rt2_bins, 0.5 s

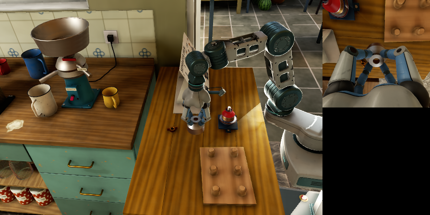R 541 60 999, 0 0 -100, 61 79 0, 36, tips 0 -27 155, 27 0 156, 0 27 156, -27 0 156. Base. Camera 441 922 1769, 21 -75 -63, -97 -22 -7

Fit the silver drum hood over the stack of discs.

0 69 61 142 128 128 128 222 128 128 128 128 128 128 128 128 128 128 128 128 128 128 128
